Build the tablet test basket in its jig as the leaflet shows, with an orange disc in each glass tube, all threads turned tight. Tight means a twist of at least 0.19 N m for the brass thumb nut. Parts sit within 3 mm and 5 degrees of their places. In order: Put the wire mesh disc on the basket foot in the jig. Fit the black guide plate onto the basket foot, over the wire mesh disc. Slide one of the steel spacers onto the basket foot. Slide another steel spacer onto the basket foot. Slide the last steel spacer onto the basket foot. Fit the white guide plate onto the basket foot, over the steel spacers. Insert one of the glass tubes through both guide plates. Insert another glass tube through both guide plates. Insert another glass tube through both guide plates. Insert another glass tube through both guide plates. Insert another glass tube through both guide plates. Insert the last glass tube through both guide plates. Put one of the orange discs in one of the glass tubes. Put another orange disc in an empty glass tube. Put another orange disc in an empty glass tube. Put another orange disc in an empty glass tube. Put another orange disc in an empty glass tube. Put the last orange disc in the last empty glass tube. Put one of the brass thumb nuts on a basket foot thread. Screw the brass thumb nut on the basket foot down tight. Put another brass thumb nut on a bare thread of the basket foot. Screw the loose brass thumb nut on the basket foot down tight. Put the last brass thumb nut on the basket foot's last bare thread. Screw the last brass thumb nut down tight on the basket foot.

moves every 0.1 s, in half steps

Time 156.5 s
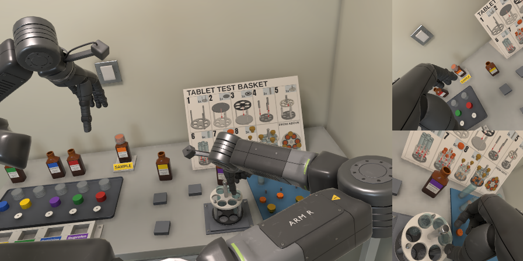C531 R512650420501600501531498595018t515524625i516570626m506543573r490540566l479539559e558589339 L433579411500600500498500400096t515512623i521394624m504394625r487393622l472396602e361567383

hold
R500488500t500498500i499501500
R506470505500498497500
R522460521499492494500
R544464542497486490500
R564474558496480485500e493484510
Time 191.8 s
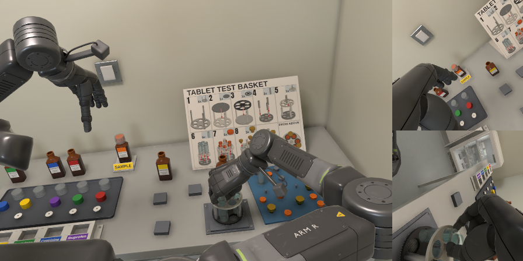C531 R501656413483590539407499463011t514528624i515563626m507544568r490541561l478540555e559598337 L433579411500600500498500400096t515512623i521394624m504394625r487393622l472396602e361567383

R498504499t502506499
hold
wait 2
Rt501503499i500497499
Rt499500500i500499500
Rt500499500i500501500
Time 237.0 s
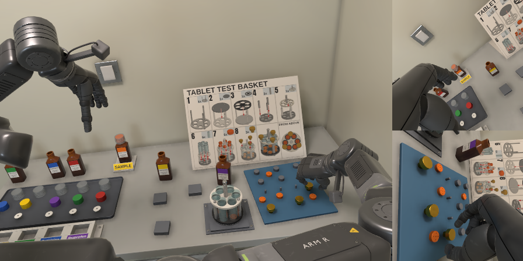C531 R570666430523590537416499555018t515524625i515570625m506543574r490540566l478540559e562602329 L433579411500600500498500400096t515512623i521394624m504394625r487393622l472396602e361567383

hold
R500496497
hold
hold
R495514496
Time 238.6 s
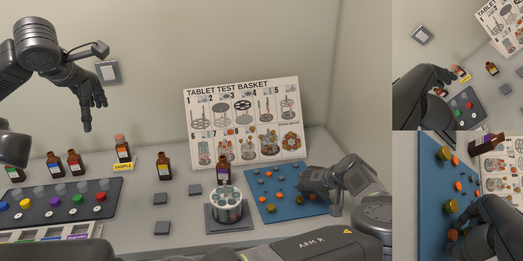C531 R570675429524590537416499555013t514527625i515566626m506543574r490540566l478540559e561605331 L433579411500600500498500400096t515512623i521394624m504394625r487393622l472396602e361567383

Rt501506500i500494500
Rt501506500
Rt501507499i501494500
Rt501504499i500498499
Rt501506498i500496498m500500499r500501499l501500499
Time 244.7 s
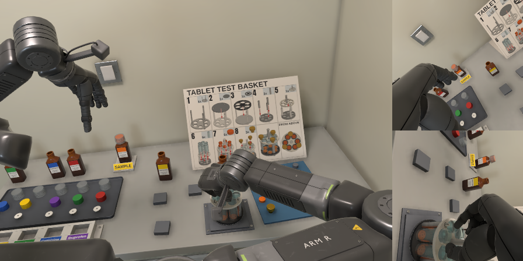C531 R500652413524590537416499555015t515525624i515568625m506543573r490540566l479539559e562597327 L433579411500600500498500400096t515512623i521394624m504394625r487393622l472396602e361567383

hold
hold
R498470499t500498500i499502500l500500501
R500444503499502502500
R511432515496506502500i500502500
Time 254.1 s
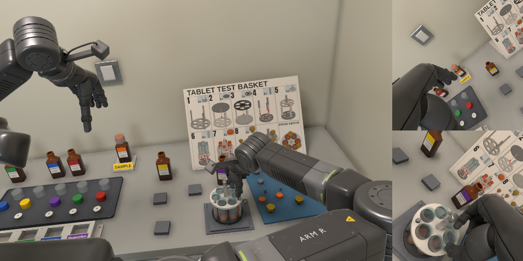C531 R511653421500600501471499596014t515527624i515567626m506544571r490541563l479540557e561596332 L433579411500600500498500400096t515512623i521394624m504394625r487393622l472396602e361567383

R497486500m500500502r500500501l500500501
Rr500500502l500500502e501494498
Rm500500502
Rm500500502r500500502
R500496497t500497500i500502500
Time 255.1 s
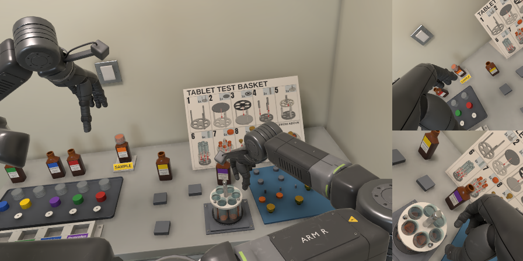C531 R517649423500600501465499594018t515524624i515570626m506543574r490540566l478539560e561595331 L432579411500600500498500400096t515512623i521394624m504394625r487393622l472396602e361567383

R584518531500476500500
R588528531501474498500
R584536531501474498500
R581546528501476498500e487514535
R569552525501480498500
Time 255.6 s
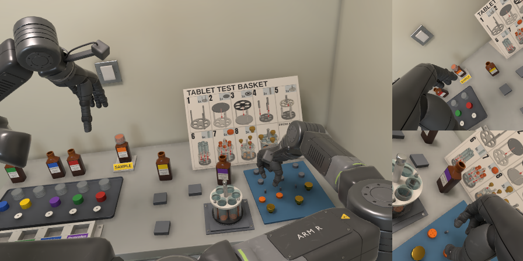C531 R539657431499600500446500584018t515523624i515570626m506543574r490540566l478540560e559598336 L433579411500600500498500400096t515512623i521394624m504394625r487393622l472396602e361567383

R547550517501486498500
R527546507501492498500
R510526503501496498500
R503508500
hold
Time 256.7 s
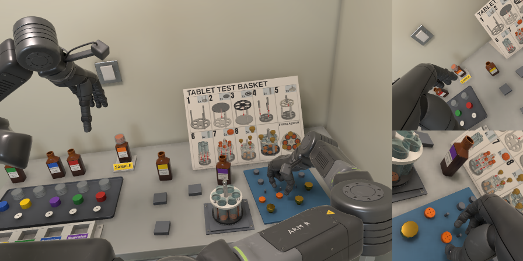C531 R546670434500600501440500580018t515523624i515570626m506543574r490540566l478540560e557603342 L433579411500600500498500400096t515512623i521394624m504394625r487393622l472396602e361567383

R497532498
R500520497
hold
hold
hold
Rt500505500i499495500
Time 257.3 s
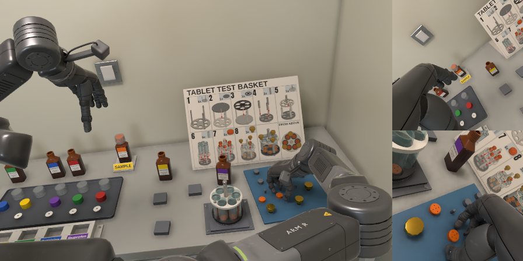C531 R546675434500600501440499580018t515523624i515570626m506543574r490540566l478540560e556605342 L433579411500600500498500400096t515512623i521394624m504394625r487393622l472396602e361567383

hold
Ri500494500
Rt500504500i501494500
Rt500504500i501494500
Ri501494500
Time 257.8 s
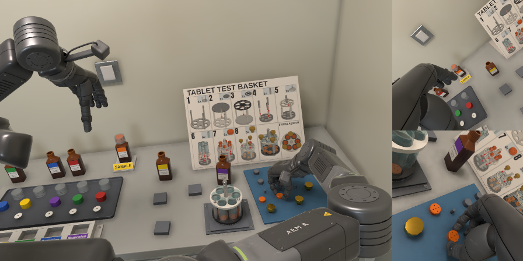C531 R546675434500600501440500580009t515529624i515563626m507543574r490540566l478540560e556605342 L433579411500600500498500400096t515512623i521394624m504394625r487393622l472396602e361567383

Rt500501500i500496499
Rt500502499m500500498r500501498l500500498
hold
Rt501503499m500500497r500501498
R497486498r500500498l501500498
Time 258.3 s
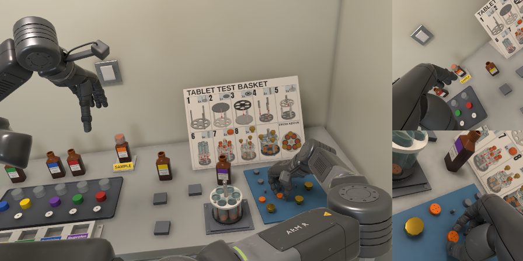C531 R546675434500600501440500580009t515529624i515561626m507544572r490541564l478540558e556605342 L433579411500600500498500400096t515512623i521394624m504394625r487393622l472396602e361567383

R497464498
R490436497502498501500
R479412495502494501500e508468489
R458406490500486500500e506462492
R434410485498478499500
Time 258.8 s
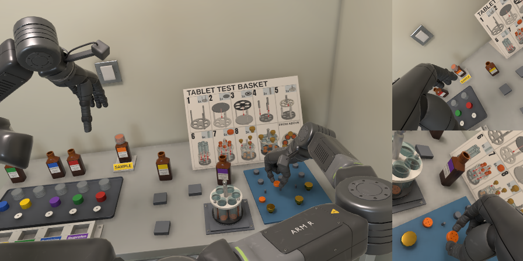C531 R542659434500600501437499577009t515529624i515561626m507544571r490540562l479540556e558599340 L433579411500600500498500400096t515512623i521394624m504394625r487393622l472396602e361567383

R415430481498474499500
R402448479500468500500
R393470477499466502500
R390486478500464500500
R405504478500470500500e489498522
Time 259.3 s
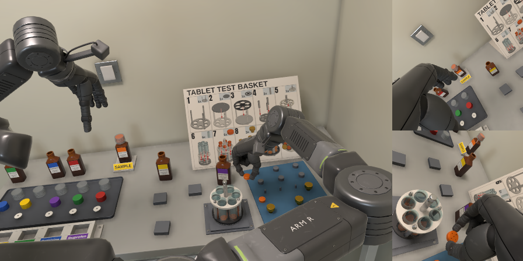C531 R518648429500600501418500557009t515529624i515561626m507544571r490540562l479540556e557596342 L433579411500600500498500400096t515512623i521394624m504394625r487393622l472396602e361567383

R428518483500478500500e491498516
R458518490499486502500
R479510495
hold
hold
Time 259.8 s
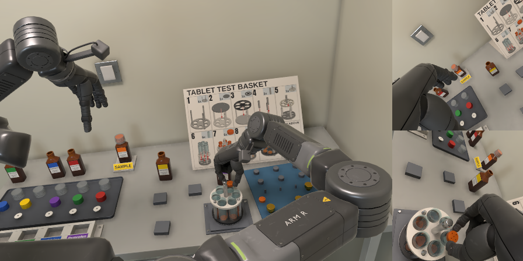C531 R507651426500600500412500547009t515529624i515561626m507544571r490540562l479540556e555596345 L433579411500600500498500400096t515512623i521394624m504394625r487393622l472396602e361567383

hold
R497504500
R496512502
R494514501
R496510499
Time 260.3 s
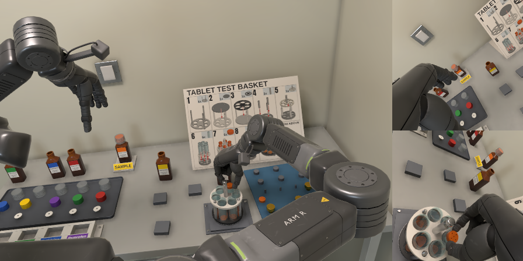C531 R507654427499600500412499547009t515529624i515561626m507544571r490540562l479540556e555597346 L433579411500600500498500400096t515512623i521394624m504394625r487393622l472396602e361567383

hold
Rt499502499m500500499
hold
hold
hold
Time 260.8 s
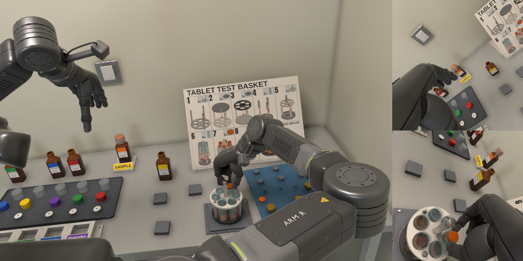C531 R507654427499600500412500547009t514529624i515561626m507544570r490540562l479540556e555597346 L433579411500600500498500400096t515512623i521394624m504394625r487393622l472396602e361567383

hold
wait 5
Rt501502500
Rt500501500i500499500
Rt500499500i500501500
hold
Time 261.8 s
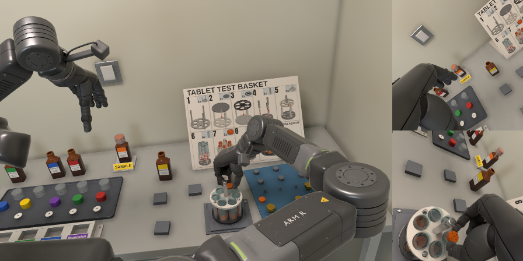C531 R507654427500600500412500547010t514528624i515562626m507544570r490540562l479540556e555597346 L433579411500600500498500400096t515512623i521394624m504394625r487393622l472396602e361567383

Rt500498500i500502500
Rt500497500i500503500
R500500497t500496500i500504500
Rt500496500
Rt500496500
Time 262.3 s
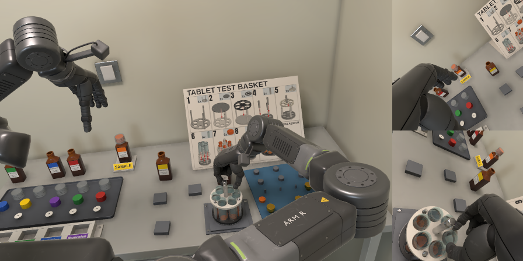C531 R507654427500600500412500547015t514525623i515566626m507544570r490540562l479540556e555597346 L433579411500600500498500400096t515512623i521394624m504394625r487393622l472396602e361567383

Rt499496501
Ri499500500
R498492499
R498484499t500497500
R498482499t500499500i500501500m500500501
Rt501502500i500503500m500500502r500500502l500500502
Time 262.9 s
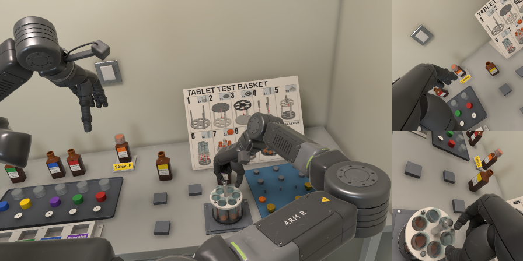C531 R507652427499600500412500547018t514522624i515566626m507544571r490540562l479540556e555597346 L433579411500600500498500400096t515512623i521394624m504394625r487393622l472396602e361567383

R497494498t501504500
Rm500500502r500500502
Ri500500499m499500502r500500502l500500501
R498492499t500498501i500502500l500500501
R506478499500498500500i500502500
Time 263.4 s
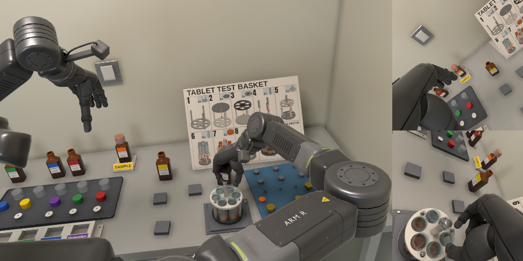C531 R507651427499600500412499547017t514524624i515569625m506544574r490540566l478539559e555597346 L433579411500600500498500400096t515512623i521394624m504394625r487393622l472396602e361567383

R516468502500492500500t500498500m500500501
R536480504500480500500
R557500506500470500500
R572520510500464500500
R575536509501462498500
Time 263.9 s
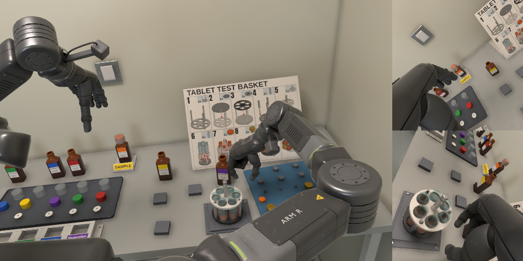C531 R520651429499600500404499526019t514523624i515570626m506544574r490540566l478539559e553598349 L433579411500600500498500400096t515512623i521394624m504394625r487393622l472396602e361567383

R572556510501462498500e468522544
R561566507500468500500e463526552
R543566506500478500500
R523554502501488498500
R508530499
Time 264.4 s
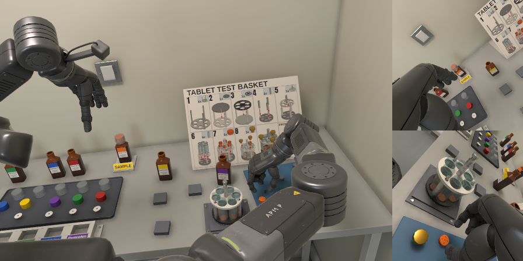C531 R532667431499600500400499506019t514523624i515570626m506544574r490540566l478539559e545605359 L433579411500600500498500400096t515512623i521394624m504394625r487393622l472396602e361567383

hold
hold
hold
R497512500
R498530503
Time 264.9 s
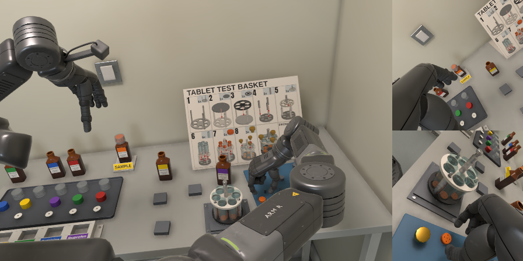C531 R532669431499600500400499506019t514523624i515570626m506544574r490540566l478539559e545606359 L433579411500600500498500400096t515512623i521394624m504394625r487393622l472396602e361567383

R497538500
R498534499
R498518499
R497506498
hold
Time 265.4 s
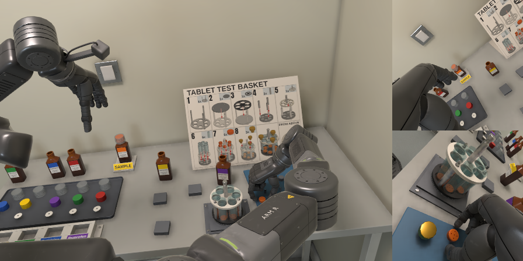C531 R532675432499600500400499506019t514523624i515570626m506544574r490540566l478539559e542609361 L433579411500600500498500400096t515512623i521394624m504394625r487393622l472396602e361567383

hold
hold
Rt501505500i500494500
hold
Ri500494500
Rt500504500i500494500
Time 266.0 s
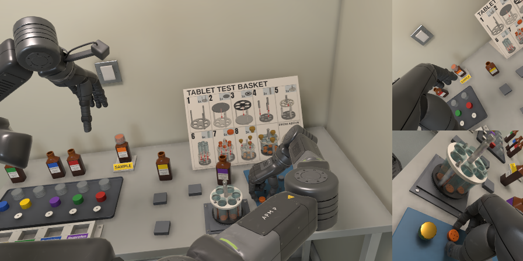C531 R532675432499600500400499506012t515528624i515566626m506544574r490540566l478539559e543609361 L433579411500600500498500400096t515512623i521394624m504394625r487393622l472396602e361567383

Rt500503500i501493499
Rt500503500i501492499
Rt500504500i501492499
Rt500503499i500497499m500500499r500500499
Rt500502499m500500498r500500498l501500499
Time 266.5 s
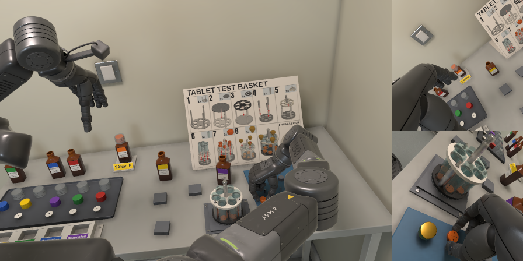C531 R532675431499600500400499506008t515529625i516561626m506544574r490540565l478539559e543609361 L433579411500600500498500400096t515512623i521394624m504394625r487393622l472396602e361567383

Rm500500497l501500498
R498486499m500500497r500500498
R498466499
R495440496500498500500
R489420495500496500500e512460494
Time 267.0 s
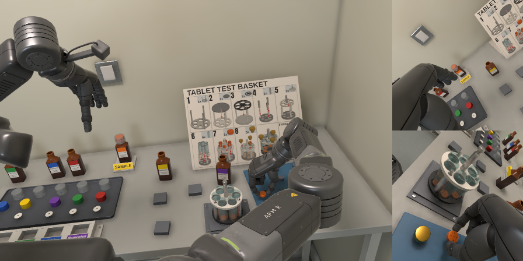C531 R532667431499600500400499505009t515528624i516561625m506544571r490540563l479539557e544607360 L433579411500600500498500400096t515512623i521394624m504394625r487393622l472396602e361567383

R477406494500492500500
R463400493500486500500
R447406489500480500500
R431416487500474500500t501504500m500500499r500500499l500500499
R420436484498470499500e486474517
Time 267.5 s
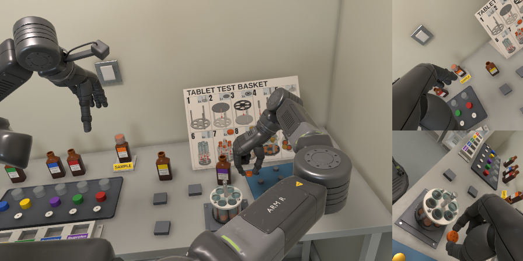C531 R522646430500600501400500492009t515528624i516561625m506544571r490540563l479540557e545597359 L433579411500600500498500400096t515512623i521394624m504394625r487393622l472396602e361567383

R411458483500466500500e481480523
R413488484499466502500e478490521
R423516484499470502500
R442538488500478500500
R464552492500486500500
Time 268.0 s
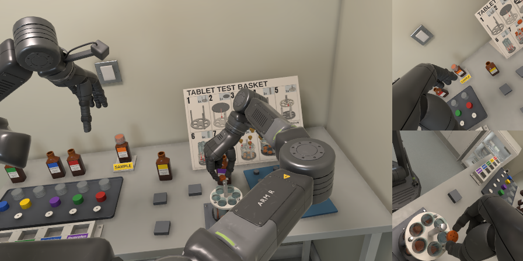C531 R502647426500600500407500464009t515529625i515561625m506544570r490540562l479540556e541596364 L432579411500600500498500400096t515512623i521394624m504394625r487393622l472396602e361567383

R484544496
R492522497
hold
hold
hold
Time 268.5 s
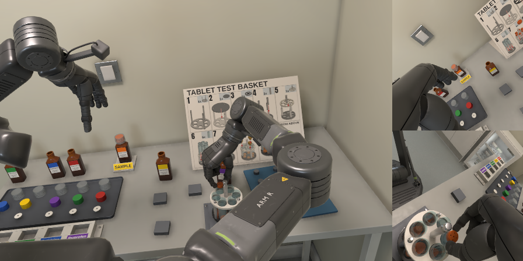C531 R500651426499600500407499463009t515529625i515561625m506544570r490540562l479540556e540598365 L433579411500600500498500400096t515512623i521394624m504394625r487393622l472396602e361567383

R497504500
R496512499
R496514499
R497510498
R497504498
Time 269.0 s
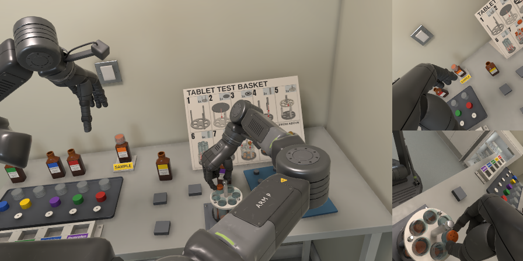C531 R500654426499600500407499463008t515529625i515561625m506544570r490540562l479540556e539600365 L433579411500600500498500400096t515512623i521394624m504394625r487393622l472396602e361567383

hold
hold
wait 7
R500498497
R500496497
R500498497
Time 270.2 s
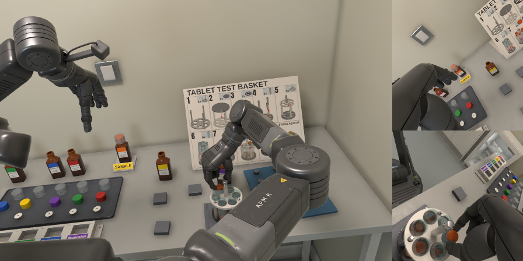C531 R500654426500600500407500463009t515529625i515561625m506544570r490540562l479540556e539600365 L433579411500600500498500400096t515512623i521394624m504394625r487393622l472396602e361567383

R498500496
R498504496
R498506496
hold
R500506497
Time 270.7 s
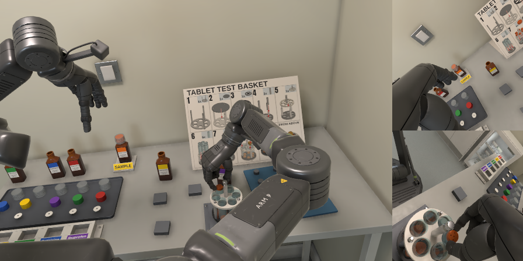C531 R500654426499600500407500463008t515529625i515561625m506544570r490540562l479540556e539600365 L432579411500600500498500400096t515512623i521394624m504394625r487393622l472396602e361567383

hold
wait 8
R500502497
R501500496
R499502494
R499504494
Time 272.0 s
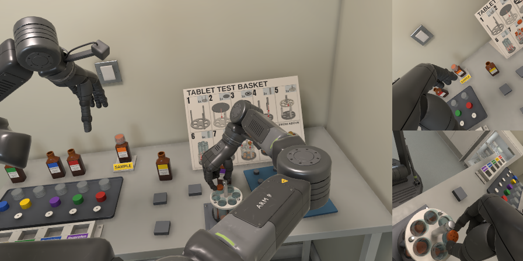C531 R500654426499600500407500463008t515529625i515561625m506544570r490540562l479540556e540600365 L433579411500600500498500400096t515512623i521394624m504394625r487393622l472396602e361567383

R499508494
R500510497
R500510497
hold
hold
